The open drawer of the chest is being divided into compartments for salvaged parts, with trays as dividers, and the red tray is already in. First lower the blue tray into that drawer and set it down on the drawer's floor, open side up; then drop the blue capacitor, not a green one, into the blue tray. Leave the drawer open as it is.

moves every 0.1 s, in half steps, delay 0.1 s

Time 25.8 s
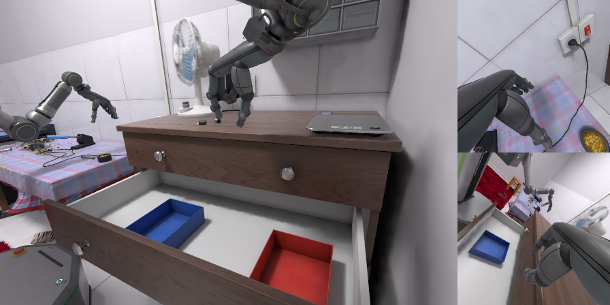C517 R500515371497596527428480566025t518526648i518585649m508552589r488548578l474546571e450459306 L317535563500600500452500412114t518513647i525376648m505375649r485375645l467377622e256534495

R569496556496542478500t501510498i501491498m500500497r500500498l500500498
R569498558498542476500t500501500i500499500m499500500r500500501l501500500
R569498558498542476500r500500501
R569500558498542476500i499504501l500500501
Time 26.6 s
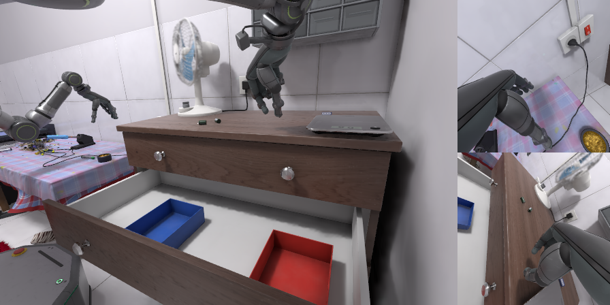C517 R527516391533594513466498594022t518528648i518583649m507552588r488548579l474546571e454465313 L317535563500600500452500412114t518513647i525376648m505375649r485375645l467377622e256534495

R570498560498540476500
R570498562500540475500
R570498562500540475500
R571500564497542474500
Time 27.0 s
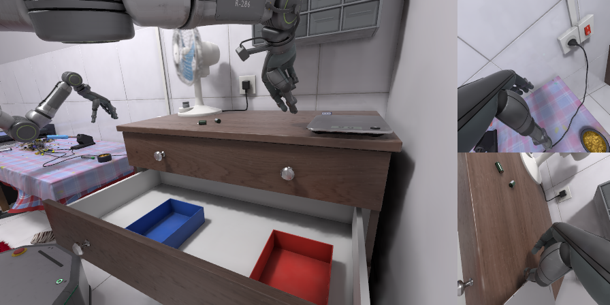C517 R541516400546589502490503599022t518528648i518583649m507552588r488548579l474546571e456474322 L317535563500600500452500412114t518513647i525376648m505375649r485375645l467377622e256534495

R571500564497542474500
R571500564497542474500
R573498564498542476500
R573498564496542476500
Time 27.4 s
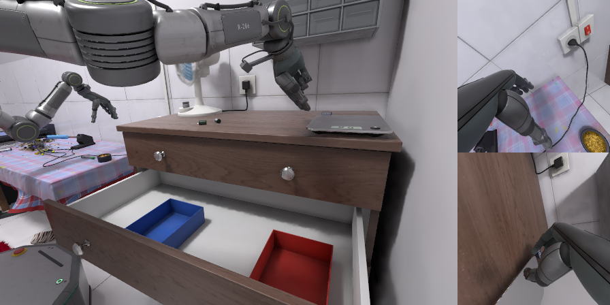C517 R555516410556582487516504599022t518528648i518583649m507552588r488548579l474546571e459484339 L317535563500600500452500412114t518513647i525376648m505375649r485375645l467377622e256534495

R571498564496542476500
R569500565495540474500
R568500563495538474500
R563498560496536476500
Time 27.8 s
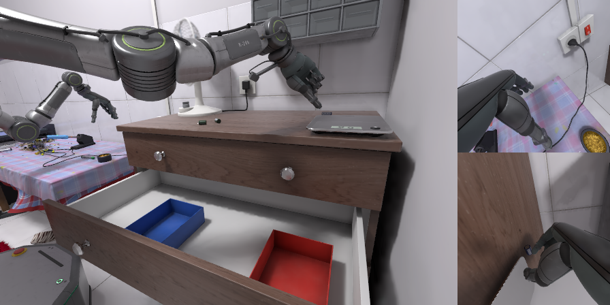C517 R568517420561574471541503591022t518528648i518583649m507552588r488548579l474546571e459488364 L317535563500600500452500412114t518513647i525376648m505375649r485375645l467377622e256534495

R551498551495530481500
R533496541496522485500
R517496525
hold
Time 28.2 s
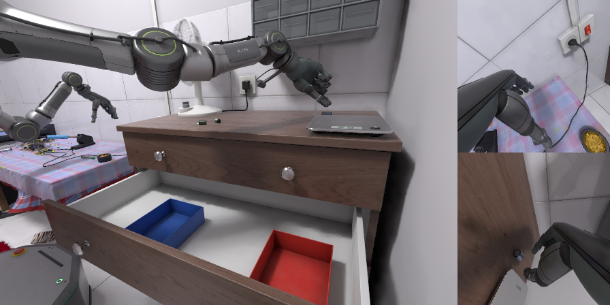C517 R576517427561568460554501584022t518528648i518583649m507552588r488548579l474546571e458482383 L317535563500600500452500412114t518513647i525376648m505375649r485375645l467377622e256534495

hold
hold
hold
hold
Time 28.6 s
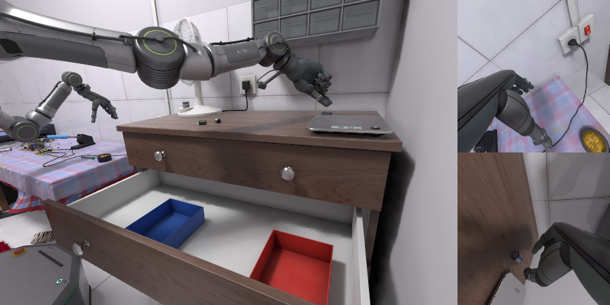C517 R577517427562567460554501584022t518528648i518583649m507552588r488548579l474546571e457482384 L317535563500600500452500412114t518513647i525376648m505375649r485375645l467377622e256534495

hold
R494496500
hold
hold
R495496497
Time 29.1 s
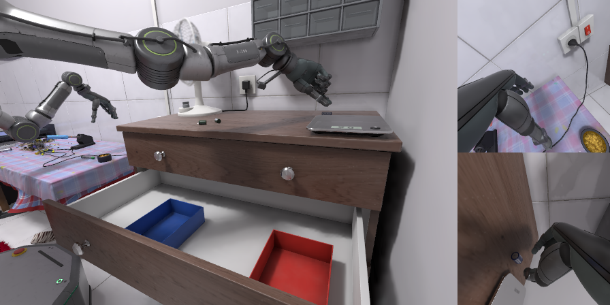C517 R576517427562567460554500584022t518528648i518583649m507552588r488548579l474546571e457483384 L317535563500600500452500412114t518513647i525376648m505375649r485375645l467377622e256534495

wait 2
R496510499t500503500i500499500
R496524501499498498500
R496538501t501509498i501493498m500500498r500500498l501500499
R496540499t500501500i500498500m501500500r499500500l501500500
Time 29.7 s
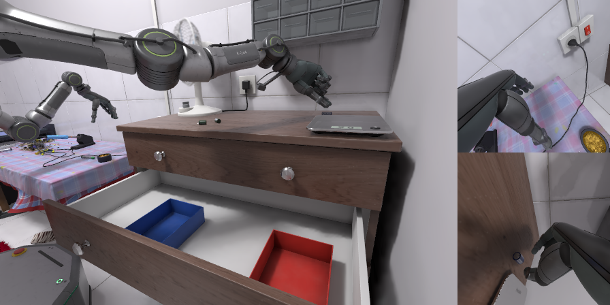C517 R577519428562567460554500584019t518531648i518582649m507552588r488548579l474546571e457484384 L317535563500600500452500412114t518513647i525376648m505375649r485375645l467377622e256534495

R496536499t500504500i500497500m501500500r500500499
R494530500t500507499i500493499m500500497r500500497l500501498
R494516500t499498500i499501500m499500501r500500501l500500501
Rl500500501
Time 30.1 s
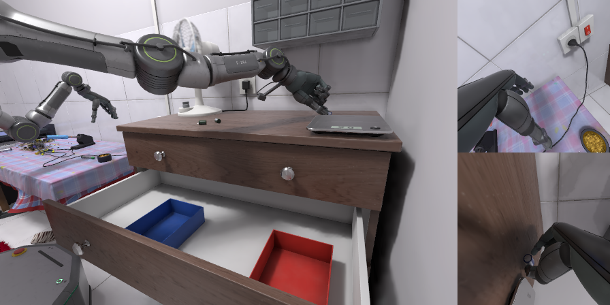C517 R577526428563567460553500585008t518538647i519576648m508552586r488548576l475547569e456486385 L317535563500600500452500412114t518513647i525376648m505375649r485375645l467377622e256534495

Rt500494501r500500502
hold
hold
R498498499
R498500499t501499500
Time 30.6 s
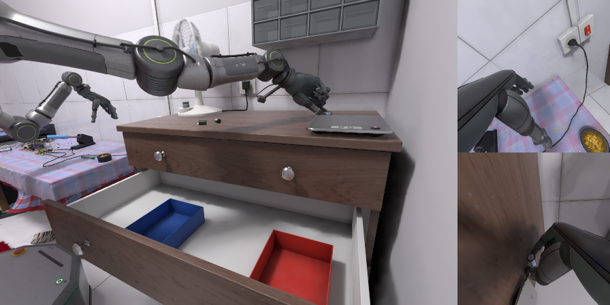C517 R576527428563567460553500585017t517531648i518580649m507552589r488548579l474547571e456486385 L317535563500600500452500412114t518513647i525376648m505375649r485375645l467377622e256534495

hold
hold
R495500497i500501501
hold
hold
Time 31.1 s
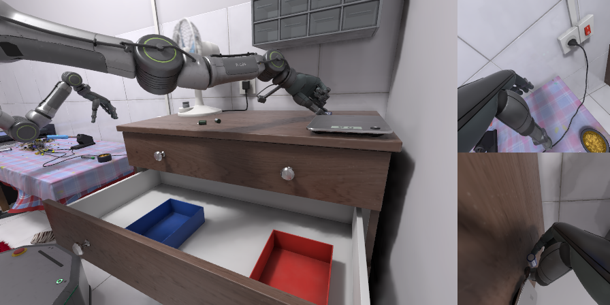C517 R577527428563567460553500585017t517531648i518580649m507552589r488548579l474547571e456486386 L317535563500600500452500412114t518513647i525376648m505375649r485375645l467377622e256534495

Rt501501500i500499500
Rt500505500i500495500
Rt500509500i500492500
Rt500511500i500494500
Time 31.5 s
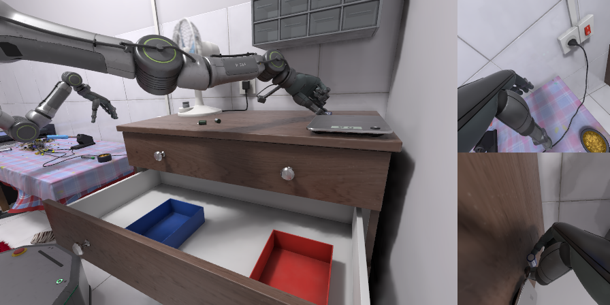C517 R577527428563567460553500585012t517535648i518578650m507552588r488548579l474547571e456486386 L317535563500600500452500412114t518513647i525376648m505375649r485375645l467377622e256534495

R495500497501500502500t501504500i501492499
Ri501492499
Rt501503499i501491498m500500499r500500499
Rt501510497i502489497m500500496r500500497l501500497
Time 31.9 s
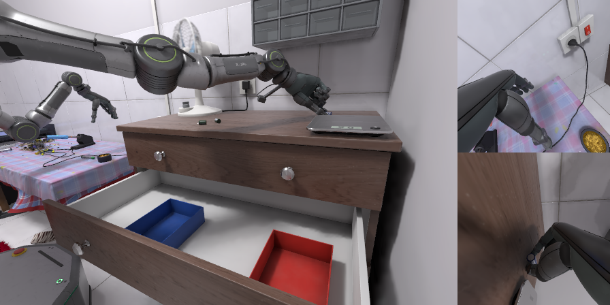C517 R577527428563567461553500585007t518538648i518574650m507552588r488548578l474547571e456486386 L317535563500600500452500412114t518513647i525376648m505375649r485375645l467377622e256534495

Rt501515495i502486495r500500496
Rm500500496l501501497
R495498495t501514496i502485495m500500496r500500497l501501497
R495478495m500500496r500500497l501501497
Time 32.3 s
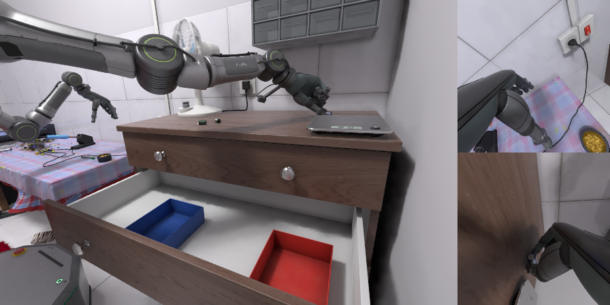C517 R577527428563567461553500585005t518540647i518574650m507552583r488548574l475547567e456486386 L317535563500600500452500412114t518513647i525376648m505375649r485375645l467377622e256534495

R495456495m500500496r500500497l500500497
R495438497t501511497i502486496m500500496r500501497l500500497
R494440500t501507499i502491498m500500496r500501497
R496460499t501506498i501492498r500501497l500501498
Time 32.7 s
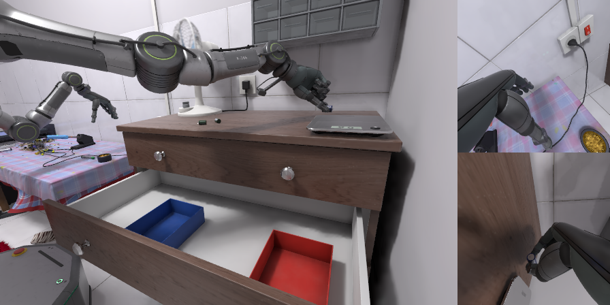C517 R576519428563567460553500585006t518539648i518573650m507552578r489549570l475548563e457484384 L317535563500600500452500412114t518513647i525376648m505375649r485375645l467377622e256534495

R496478499t501507498m500501499r499501498
Rr499502499
Ri501493498
hold
R493496496
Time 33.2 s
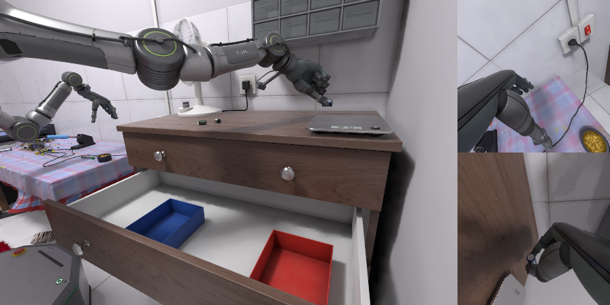C517 R576517428562567460553500585007t518539648i518574650m507553577r488550568l474549562e457483384 L317535563500600500452500412114t518513647i525376648m505375649r485375645l467377622e256534495

R477496490499494504500
R456496483498488509500
R433494474498480515500t501508498i501492498l500500501
R416494470497476519500t501510498i501490498l500501500
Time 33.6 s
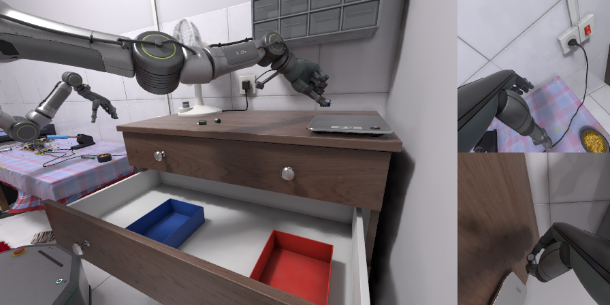C517 R572517426562569462550503587007t518539648i518574650m507553577r488550568l474549562e458488374 L317535563500600500452500412114t518513647i525376648m505375649r485375645l467377622e256534495

R402492466496470524500t501511497i502489497m500500499r500500499l500501499
R391494462495468528500t501512497i502487496m500500498
R384494460494466533500t501513496i502486495r500501498
R382494459494464533500t501514495i502485495
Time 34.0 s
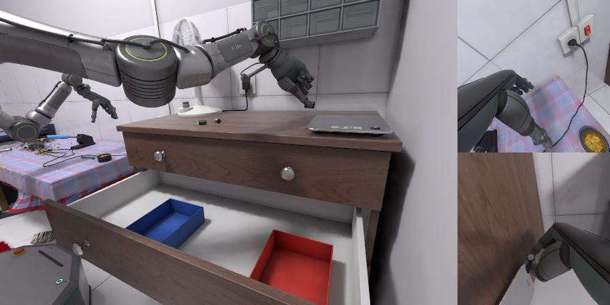C517 R555517421559576471533511594006t518539648i518573650m508553575r488550568l474550561e458490352 L317535563500600500452500412114t518513647i525376648m505375649r485375645l467377622e256534495

R380494459494464533500
R382494459494464533500t501514496
R382494459495466535500
R382494459497466534500
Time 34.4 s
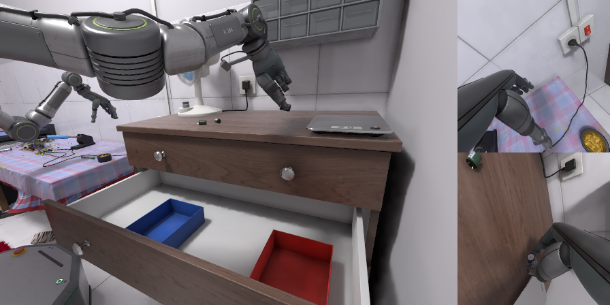C517 R534517414550584480509518598006t518539648i518573650m508553575r488551567l474550561e458483334 L317535563500600500452500412114t518513647i525376648m505375649r485375645l467377622e256534495

R382494459497466534500
R382494459495464535500
R382494459494464533500
R382496459494464533500
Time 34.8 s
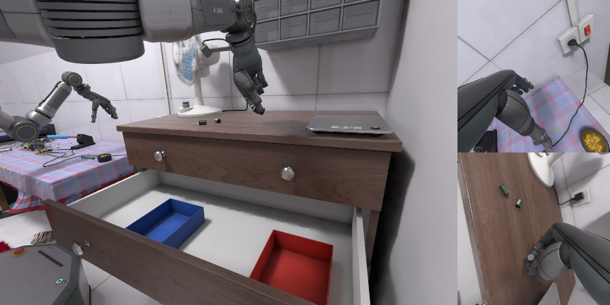C517 R513517408537592486484521597006t518539648i518573650m508553575r488551567l474550561e456472320 L317535563500600500452500412114t518513647i525376648m505375649r485375645l467377622e256534495

R384496460494466533500
R384494460494466533500
R384494460494466533500
R382494461496466532500
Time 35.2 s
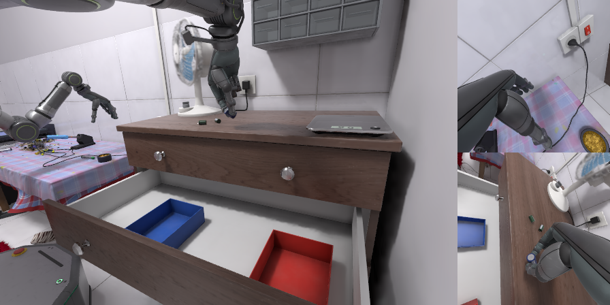C517 R493517401523597489461520590006t518539648i518573650m508553575r488551567l474550561e453459311 L317535563500600500452500412114t518513647i525376648m505375649r485375645l467377622e256534495

R382496461496464532500
R382496461494464533500
R382498459494464533500
R382498461494466533500
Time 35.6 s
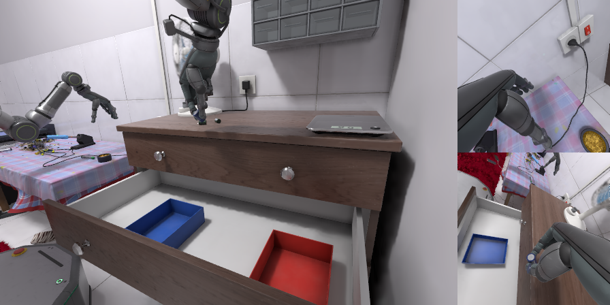C517 R472517395508599489439513578006t518539648i518573650m508553575r488551567l474550561e451448308 L317535563500600500452500412114t518513647i525376648m505375649r485375645l467377622e256534495

R387516462496468532500
R395540463495470530500
R418574470496476524500
R445598481498484515500
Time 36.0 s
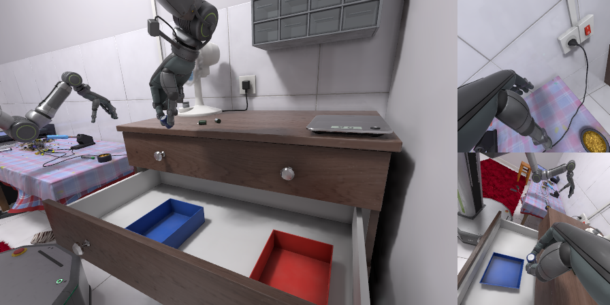C517 R452521388493599486424503565006t518539648i518573650m508553575r488551567l474550561e450454305 L317535563500600500452500412114t518513647i525376648m505375649r485375645l467377622e256534495

R471616491498492509500
R487622497
R494626500
R496628499
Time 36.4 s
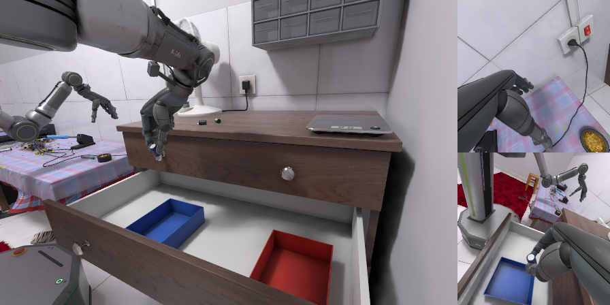C517 R447542386488598485420500561006t518539648i518573650m508553575r488551567l474550561e447485305 L317535563500600500452500412114t518513647i525376648m505375649r485375645l467377622e256534495

R496630499
R498628499
R498628501
R498626501
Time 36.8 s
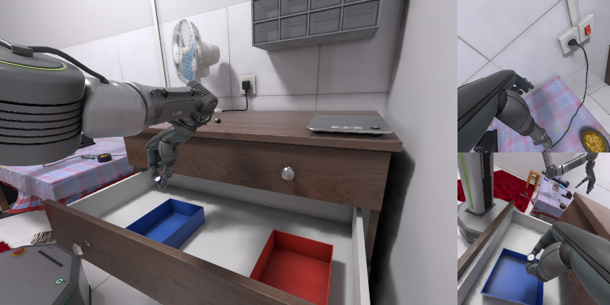C517 R447566386487598484420499561006t518539648i518573650m508553575r488551567l474550561e439509309 L317535563500600500452500412114t518513647i525376648m505375649r485375645l467377622e256534495

R498618499
R498602499
R498582499
R498564501
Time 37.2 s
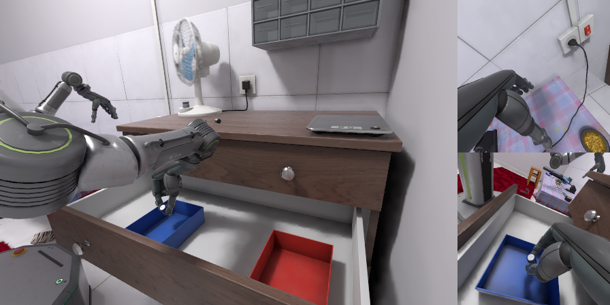C517 R447586386487598484420499561006t518539648i518573650m508553575r488551567l474550561e431524315 L317535563500600500452500412114t518513647i525376648m505375649r485375645l467377622e256534495

R498544501
hold
R499506498
Rt501510497i501490497m500501499l500500499
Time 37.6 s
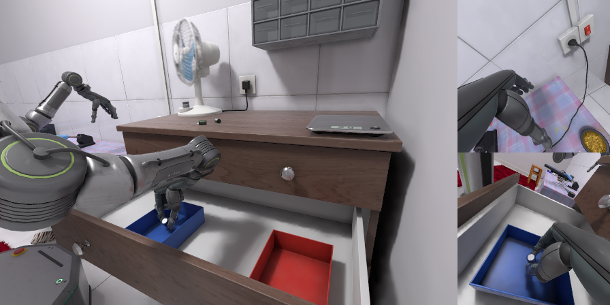C517 R447594387488598484420500561006t518539648i518573650m508553575r488551567l474550561e429527317 L317535563500600500452500412114t518513647i525376648m505375649r485375645l467377622e256534495

Rt501506498i501494498m500501500l501500500
Rt501507498m500500501r500500501
Rm500499502r500499502l501499502
Rm500499502
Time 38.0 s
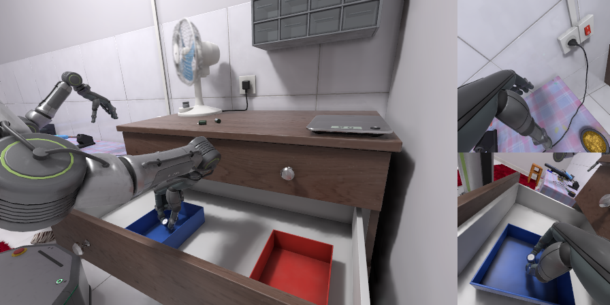C517 R447594386488598484420500561007t518539648i518574649m508554575r488551567l474550561e429527317 L317535563500600500452500412114t518513647i525376648m505375649r485375645l467377622e256534495

R500500500
R502500501
hold
hold
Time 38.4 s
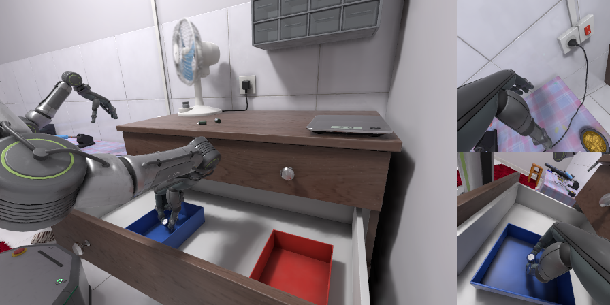C517 R447594387488598484420500561006t518539648i518574649m508553577r488550569l474549562e429527317 L317535563500600500452500412114t518513647i525376648m505375649r485375645l467377622e256534495

hold
R498496499t501506499i501494499
R498494499t500502500i500498500
Rt500499500i500500499
R498494501i500500499
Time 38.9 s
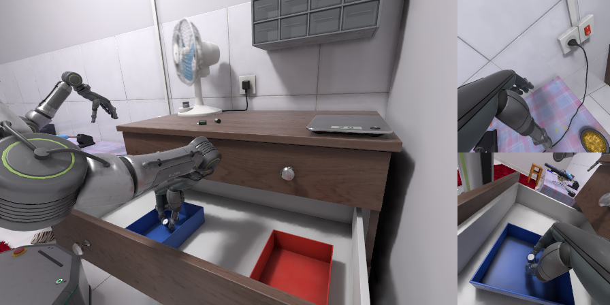C517 R447594387488598484420500560008t518538648i518575650m508553577r488550569l474549562e429527317 L317535563500600500452500412114t518513647i525376648m505375649r485375645l467377622e256534495

Rt500499500i500501500
R498492501
R499478498t500497500i499503500
R499458498t500493500i499506500m500500502r500499502l500499502
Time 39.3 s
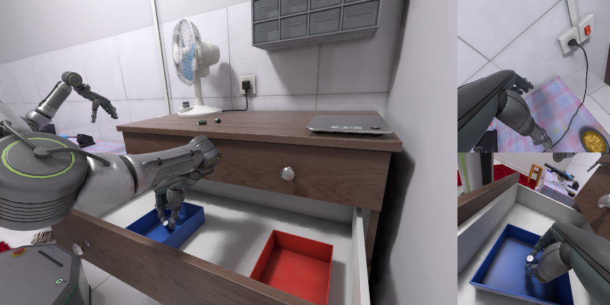C517 R447593387488598484420500560010t518537648i518577650m508553577r488550569l474549562e429527317 L317535563500600500452500412114t518513647i525376648m505375649r485375645l467377622e256534495

R499434498t500490500i500509500m500498505r500497504l501498503
R498416501t500492500m500498505r500497505l501497504
R498402501m500498505r500498504l501498504
R498392501m500501506l500500502
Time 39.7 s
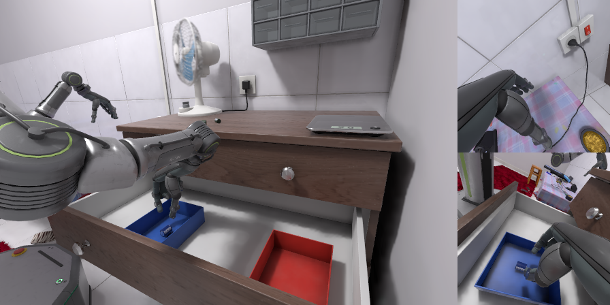C517 R447580387489598484420500560023t517527648i518585650m508551583r488547574l475545567e434518312 L317535563500600500452500412114t518513647i525376648m505375649r485375645l467377622e256534495

R498386499m500501505r500500503l501500502
R498384499l501500502
R498390499
R498400499m500500501r500501502l500501501
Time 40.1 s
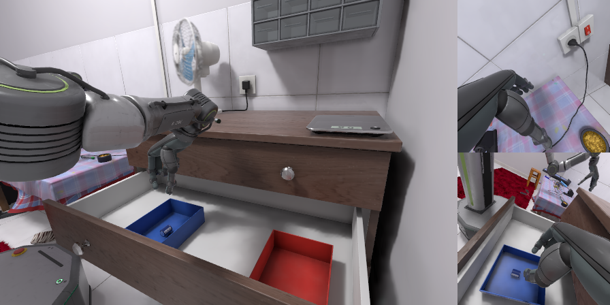C517 R447560387489598484420501560025t517526648i518586650m508551587r488547577l475546569e442501308 L317535563500600500452500412114t518513647i525376648m505375649r485375645l467377622e256534495

R498418499l500501501
R500440500l500501501
R500464500
hold
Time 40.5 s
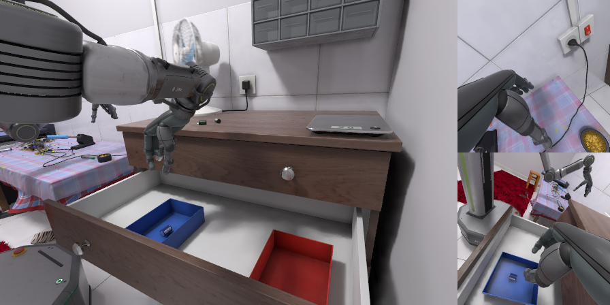C517 R447548387488598484420500560024t517526648i518586650m508551588r488548578l475547571e446490306 L317535563500600500452500412114t518513647i525376648m505375649r485375645l467377622e256534495

hold
hold
R498498499
hold
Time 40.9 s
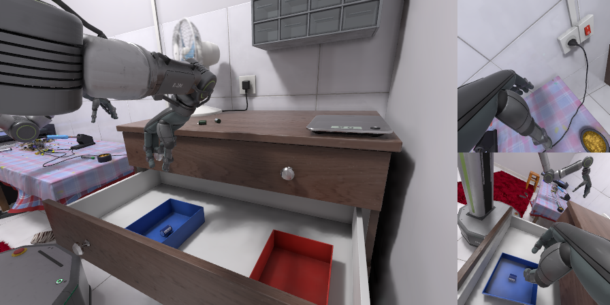C517 R447548387488598484420500561024t517526648i518586650m508551588r488548578l475547571e446489306 L317535563500600500452500412114t518513647i525376648m505375649r485375645l467377622e256534495

hold
hold
hold
hold
